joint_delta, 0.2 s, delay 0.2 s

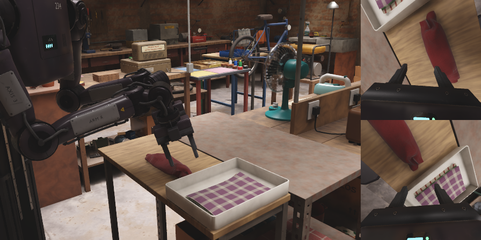R joints 13 -3 -46 91 38 -87 -96, 476 42 103, 28 8 -96, 92 25 29, 67. L joints -12 5 1 117 -37 -89 -37, 429 213 103, 28 7 -96, -92 -25 -29, 68. Torso joints 882. Base. Camera 631 -893 526, -16 94 -30, 99 16 -3

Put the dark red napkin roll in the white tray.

R483464537480421512427505 L434545476550555492608504 B500500500
